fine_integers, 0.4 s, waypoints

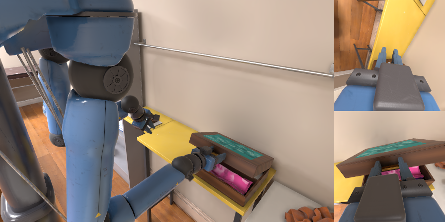R 526 -180 177, 97 8 -25, 8 -100 -1, 50. L 401 141 185, 54 19 -82, 78 27 57, 20. Base. Camera -39 -566 693, 55 71 -44, 79 -61 1
52557,-18047,17690,-24311,-916,-18898,4999,40072,14089,18475,15723,22076,6894,2010,0,0,0

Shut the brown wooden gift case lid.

51162,-18218,14410,-23530,-914,-20025,4476,40108,14136,18450,15722,22078,6887,2010,12,2,2
